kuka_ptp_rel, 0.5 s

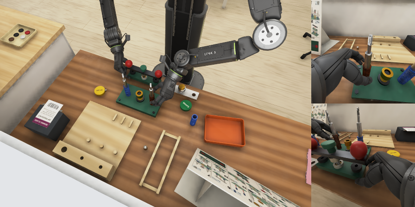R joints -12 38 -33 102 41 -17 37, 360 -112 25, 0 68 -74, 100 0 0, 22, tips 12 16 104, 12 63 105, 5 37 53, -8 35 47, -18 35 43. L joints 46 40 -100 103 -17 -51 150, 467 62 77, 26 -61 -75, -92 -39 0, 46, tips 13 -10 104, 20 -69 105, 5 -69 105, -8 -34 56, -18 -33 50. Torso joints 821. Base. Camera 850 268 798, -43 -22 -87, -41 91 -3

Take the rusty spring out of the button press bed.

R: GRIP(7.3)
L: GRIP(15.5)
L: SET_thumb({thumb_x -0.2, thumb_y -15.5, thumb_z 0.2})
L: SET_index({index_x 0.1, index_y 17.6, index_z 0.1})
L: SET_middle({middle_x 0.0, middle_y 16.8, middle_z -0.2})
